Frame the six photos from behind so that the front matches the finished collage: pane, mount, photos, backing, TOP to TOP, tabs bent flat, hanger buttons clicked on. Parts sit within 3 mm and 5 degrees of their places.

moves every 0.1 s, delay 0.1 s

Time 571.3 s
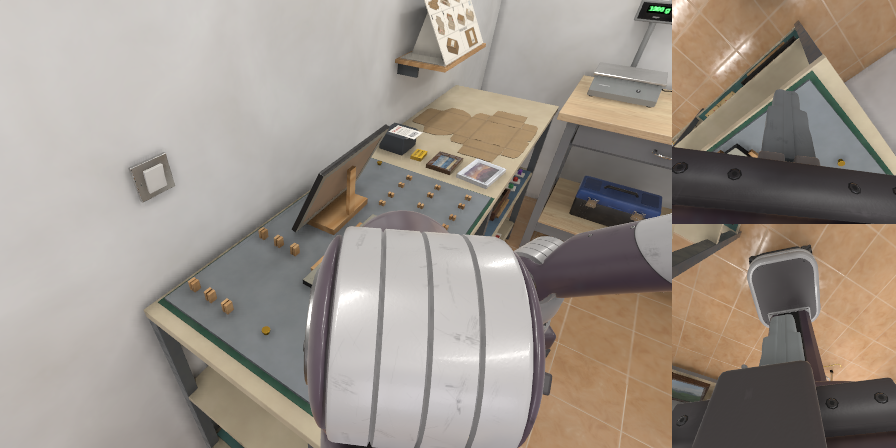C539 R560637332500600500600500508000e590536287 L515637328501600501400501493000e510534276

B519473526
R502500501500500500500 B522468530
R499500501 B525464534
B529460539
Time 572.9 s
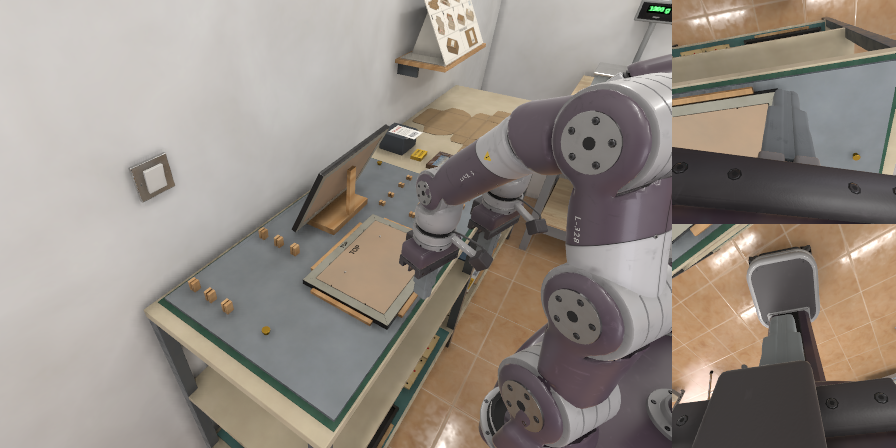C539 R577637403500600500581500559000e624536376 L541637376500600500419500441000e561534326

B539447551
B536450549
B534454546
B531457542
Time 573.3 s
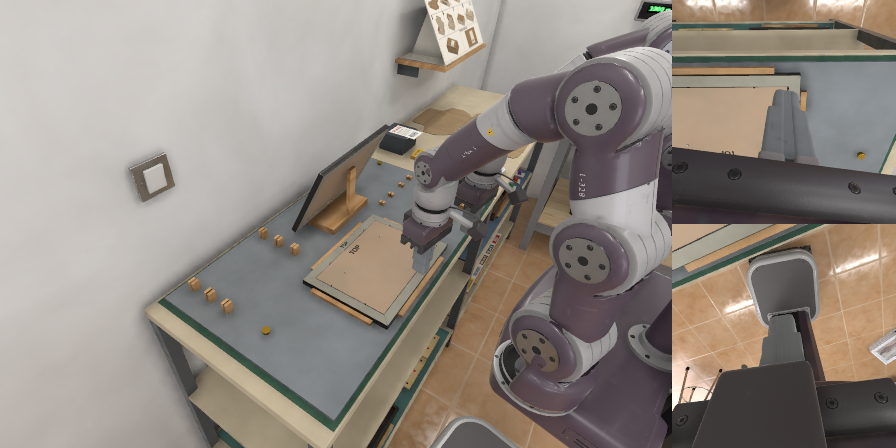C539 R573637425500600500570500572000e624536411 L542637393500600500430500428000e572534350

B528461537
B525465533
B521470529
B517475525
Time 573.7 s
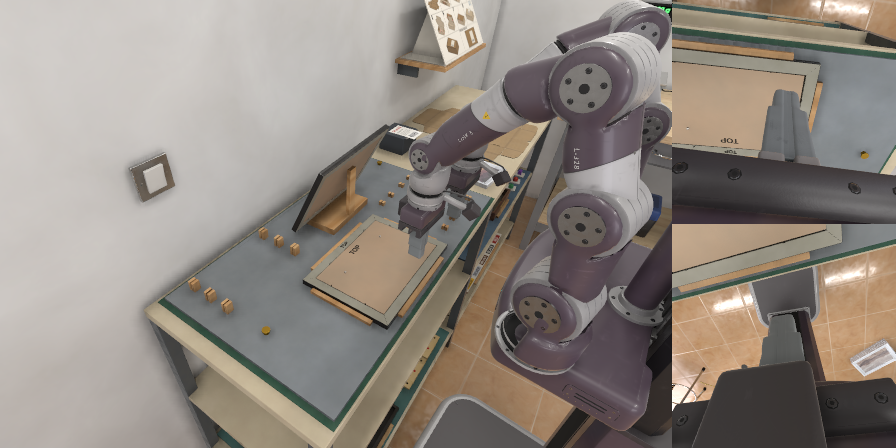C539 R570637438500600500563500578000e622536426 L542637402500600500437500422000e575534360

B514480519
B510486513
B506492508
hold
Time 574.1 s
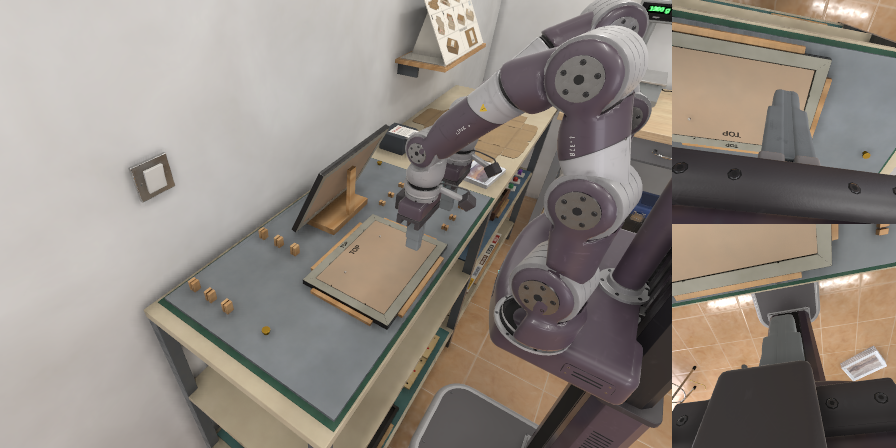C539 R567637444500600500558500581000e620536436 L541637408500600500441500419000e577534368

hold
hold
hold
hold
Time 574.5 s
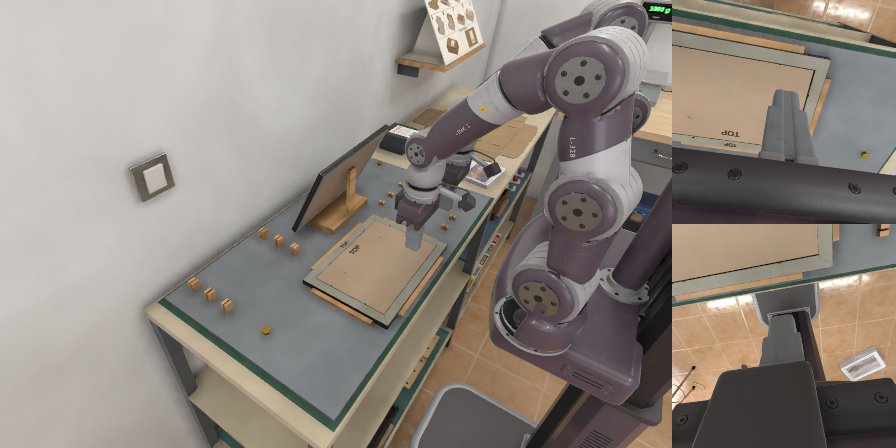C539 R567637443500600500558500581000e620536437 L541637407500600500442500419000e577534369

R500500502 L501500501
R495504504500500501500 L501503500
R489508507501500502500 L501508499
R478516514502500503500 L501515500
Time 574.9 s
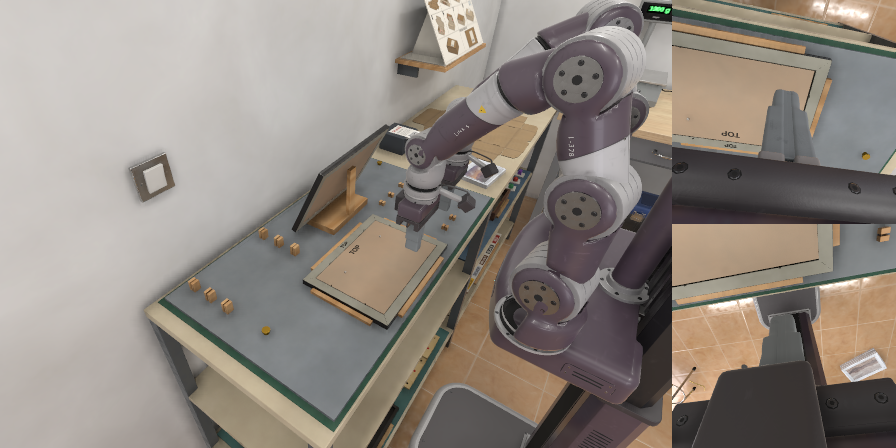C539 R565638445499600500558500581000e619536438 L541638407500600500442500419000e577534369

R468523522503500504500 L501523500
R463527526504500505500 L500530500
R461528527504500505500 L500535501
R460529528504500506500 L502537501
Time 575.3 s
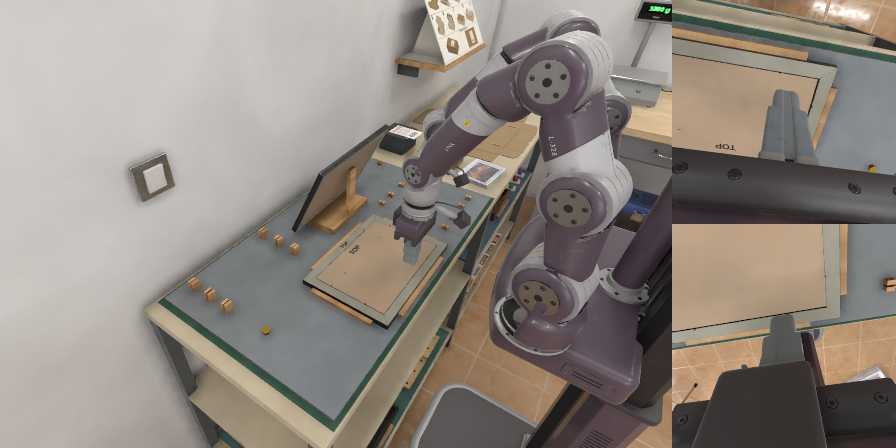C539 R551649455494600504558500581000e606542441 L541649407500600500442500419000e571537375

R460529527504500506500 L502537500500499500500
R461528527504500506500 L502537500
R461528527504500506500 L502536500
R460528528504500507500 L502532500500500501500
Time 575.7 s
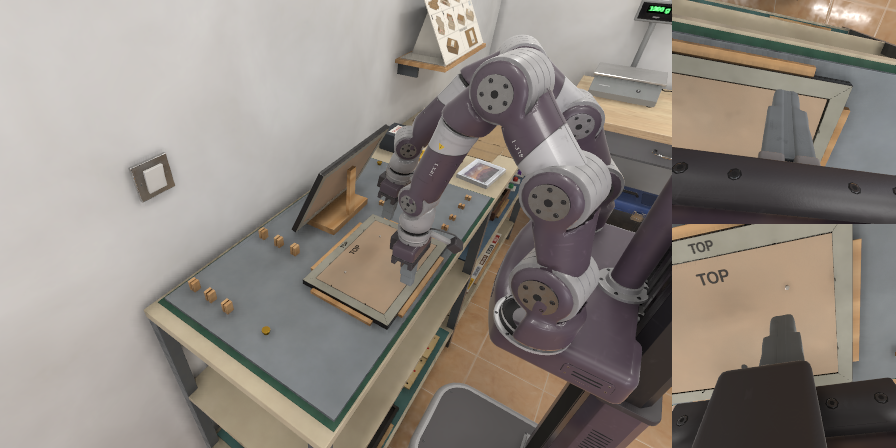C539 R532663468487599510558500581000e587557449 L541668408501600500442500418000e559547388

R461528526504500507500 L501528500
R469526522504500505500 L501522500
R478523515503500504500 L501516500
R489519508 L501510499
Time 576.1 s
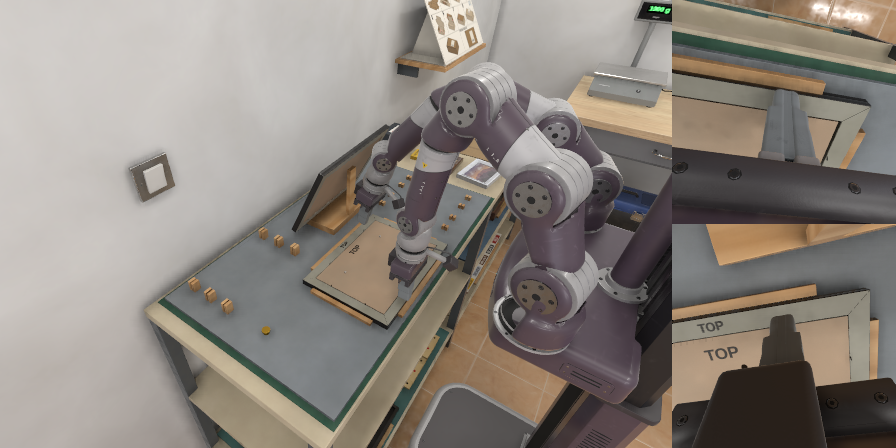C539 R518675478480597514558500581000e577571454 L541679408500600499442500418000e553554395

R497516502 L501506499
R501511500 L501504500
R501506499 L501503500
R501503500
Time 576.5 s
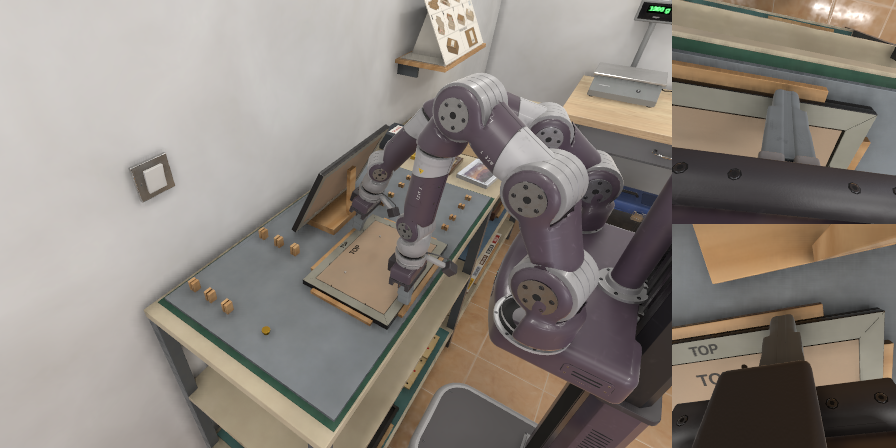C539 R517680479479597515558500581000e575575455 L541681408500600500442500418000e552556396

hold
hold
R502499499 L500498501
R503496498 L498495502
R508495494 L494496505
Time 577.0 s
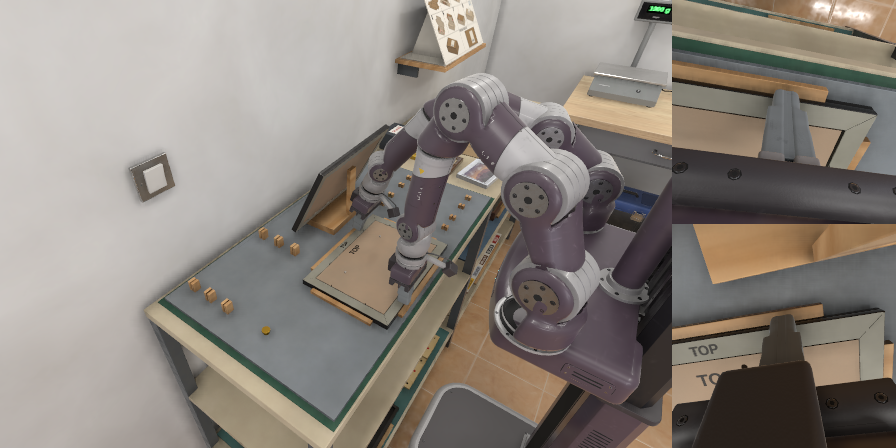C539 R517680479479597515558500581000e575575455 L541681408500600500442500418000e552556396

R513497491 L491498507
R510502493 L491502506
R506506496 L496506503
R502505499 L499505501
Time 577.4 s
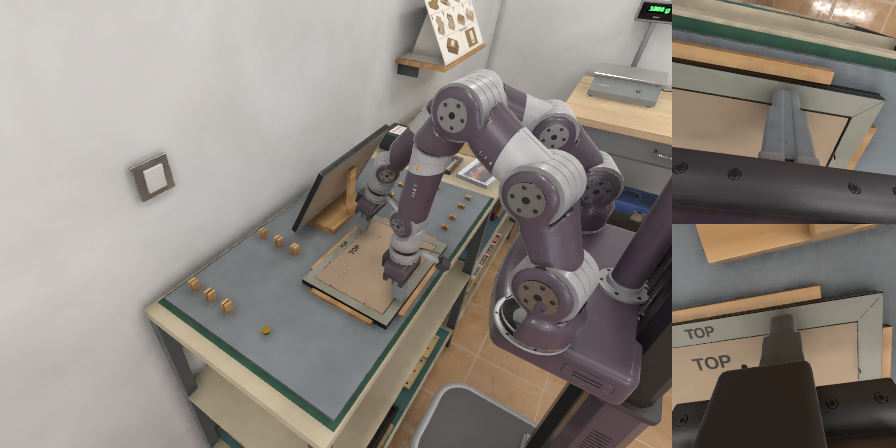C539 R520679476479596515558500581000e577572453 L538680410500600500442500418000e551556396

hold
hold
R501495500 L499496500
R503488501 L497489499
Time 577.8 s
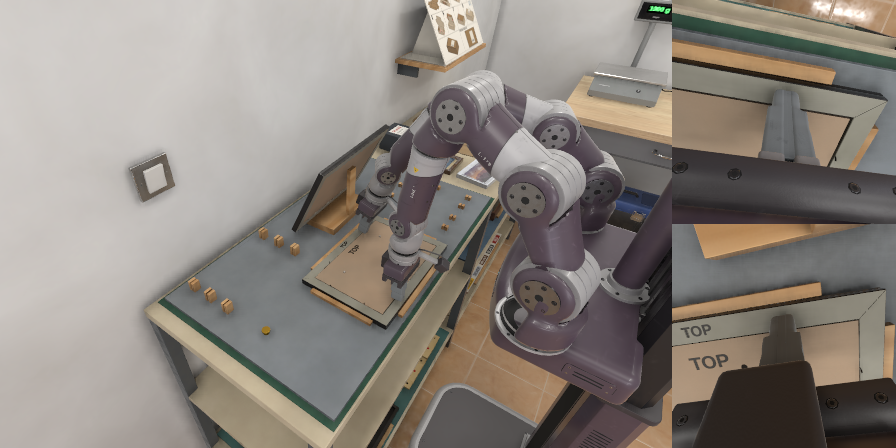C539 R521680476479597515558500581000e577572453 L538681411500600500442500418000e551557397

R511486504498500497500 L490487495
R523489508496500494500 L480489490
R536495514493500491500 L466493486
R544500518492500488500 L457498483500500500500
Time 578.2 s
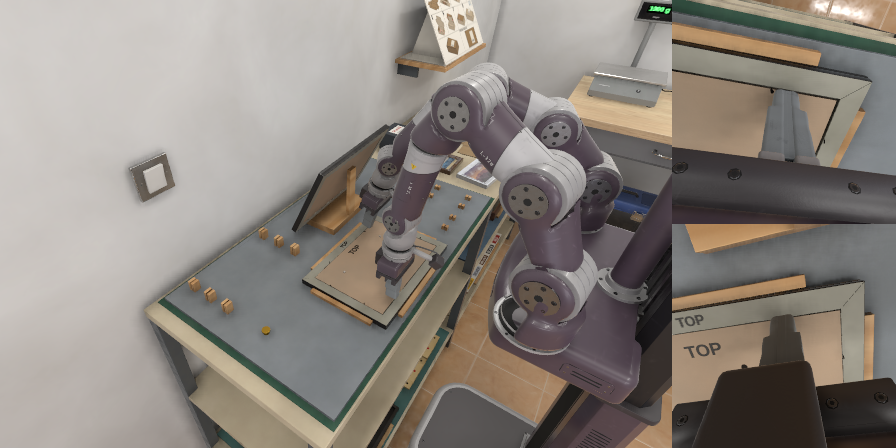C539 R526676478483598512558500581000e580568455 L533677409500600500442500418000e550554392

R541503517492500489500 L461501484
R531504512494500491500 L470502488
R519507506497500494500 L484506493
R507510500 L496510498
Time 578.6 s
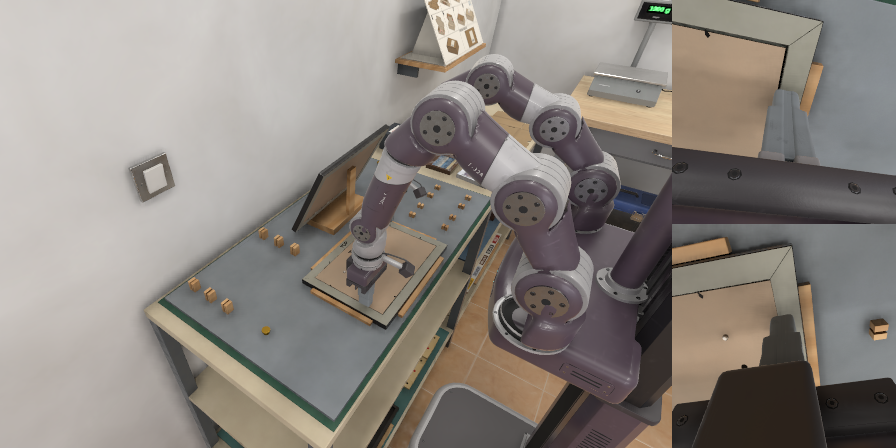C539 R542677484498600501558501581000e584567463 L516677402501600500442500418000e541556386

R498508494 L504508506
R493504489 L508504511
R495503491 L507504508
R498505494 L504505504
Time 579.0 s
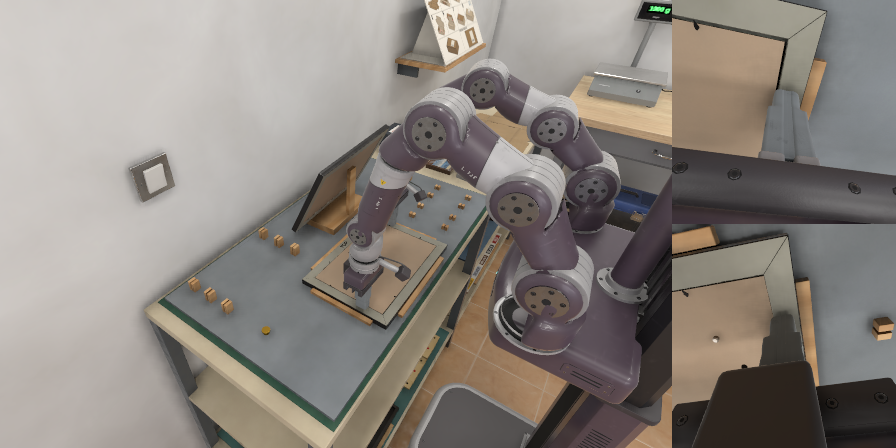C539 R542680483500600500558500581000e582569463 L516680404500600499442500418000e540559389

R500505497 L502504501
hold
L502503500
hold
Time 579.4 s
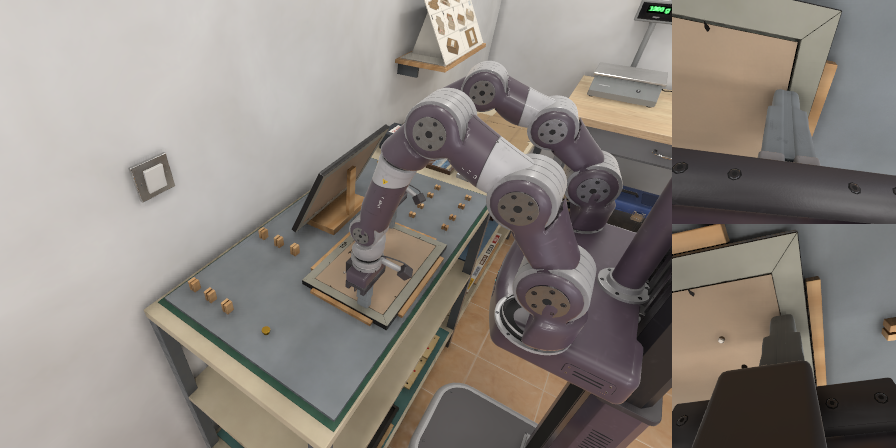C539 R541681481500600501558500581000e581570462 L517681405500600500442499418000e540560390

R500502499 L502502500
R501496499 L501496500
R503489498 L499489501
R512486494 L490486504
R524488489 L480489509
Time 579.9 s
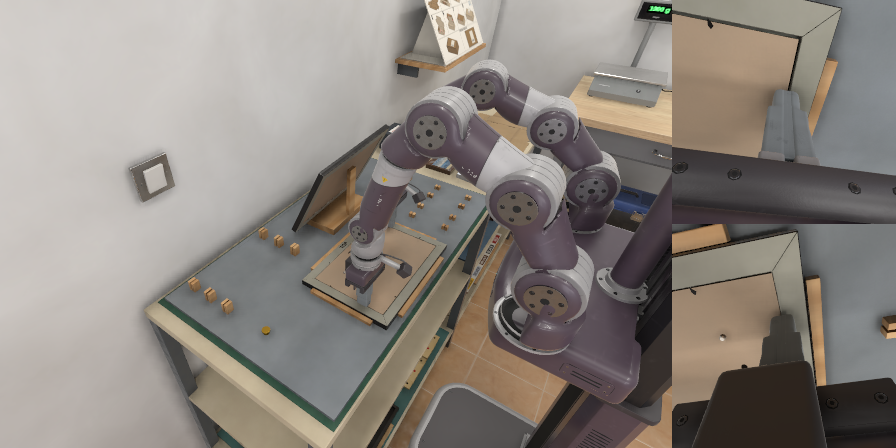C539 R541679481500600500558500581000e582568462 L516679406500600499442500418000e541558389

R537493483 L467494515
R544498480 L457498520
R540500482 L460501518
R532502486 L470503514
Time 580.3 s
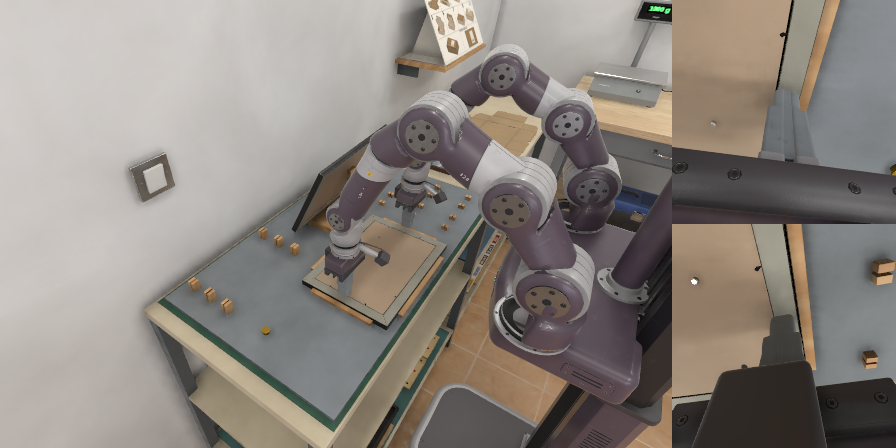C539 R555676474499600501558500581000e589560458 L503676412500600499442500418000e536562390

R519507491 L484507509
R507510494 L496510505
R497508492 L504507507
R493504489 L508503511
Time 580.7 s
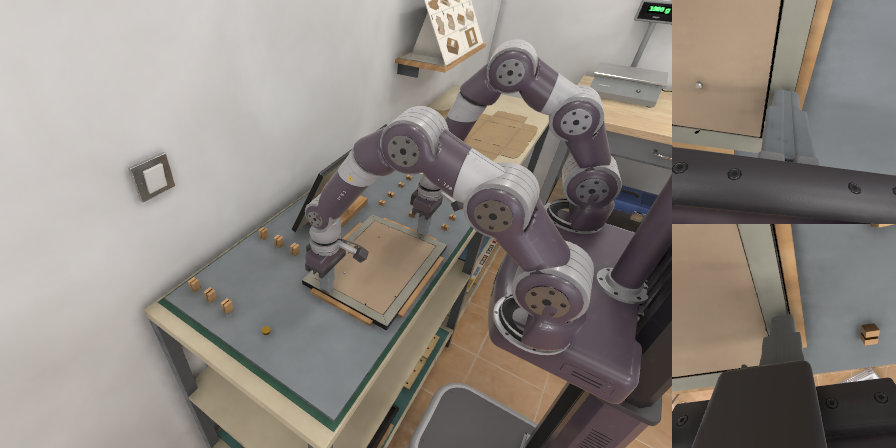C539 R563679470500600500558500581000e590559457 L495680417500600499442500418000e532569394

R495503491 L507504508
R498505495 L505506504
R500504498
hold
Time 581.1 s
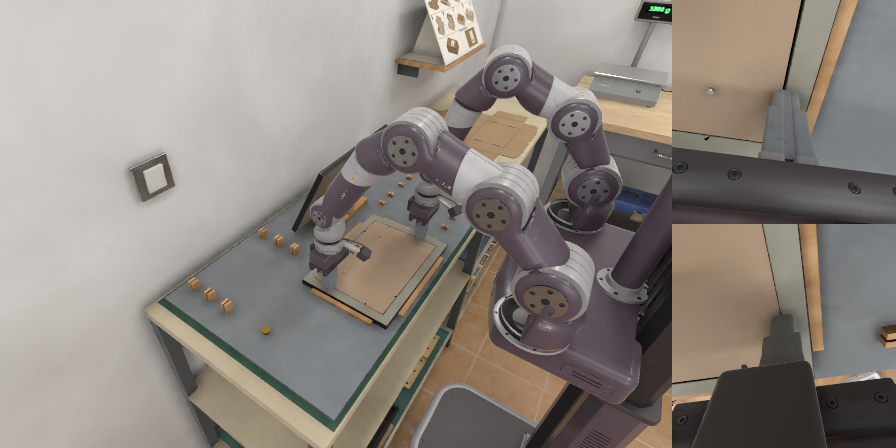C539 R561681467500600500558500581000e588560455 L496681420499600499442499418000e533569395

L502504500
hold
L502502500
R500496499 L502497500
R501489497 L501490502501500500500
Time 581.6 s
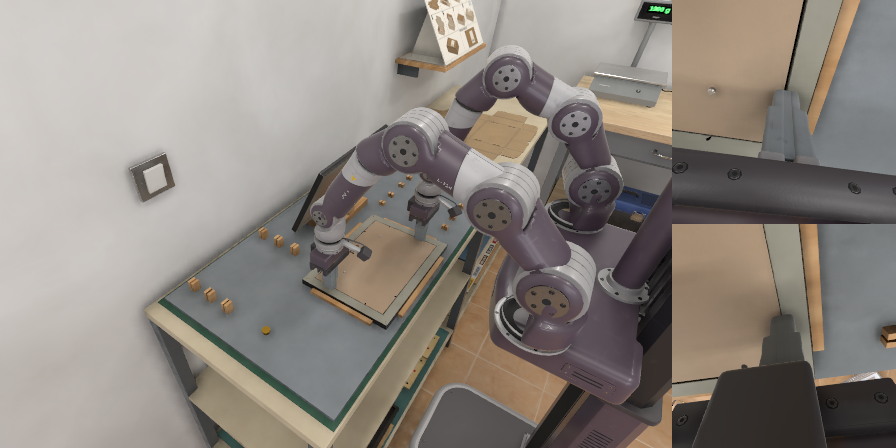C539 R561680466500600500558500581000e589560455 L497681420500600499442499418000e533569395

R504486488 L499486511502500502500
R507488477 L497487521503500505500
R510494463 L493492535506500508500
R512498455 L490496545507500509500
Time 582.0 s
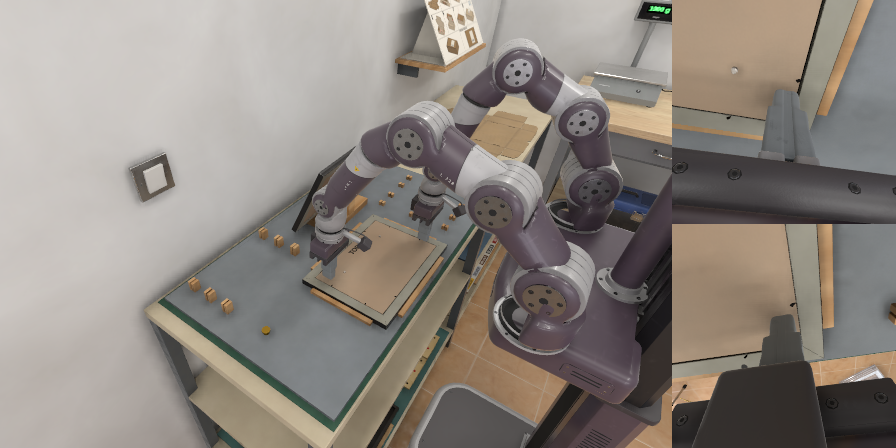C539 R563676457500600501558500581000e591555448 L495676429493600505442500418000e536567398

R510501459 L490499542506500509500
R508503469 L493502531505500507500
R505507482 L497506517504500504500
R501510494 L502510505
